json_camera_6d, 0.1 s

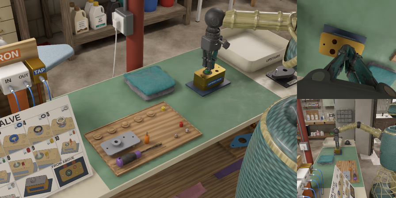R 275 -159 1756, -2 79 61, -79 36 -50, 4. Base. Camera 1043, 3 -80 -60
{"arm": {"position": [0.275, -0.159, 1.756], "rotation": [0.610, 0.491, -0.621, -0.792, 0.356, -0.496], "gripper": 0.004}, "base": [0.000, 0.000, 0.000]}

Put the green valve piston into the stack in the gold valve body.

{"arm": {"position": [0.275, -0.146, 1.766], "rotation": [0.610, 0.488, -0.624, -0.792, 0.355, -0.497], "gripper": 0.000}, "base": [0.000, 0.000, 0.000]}
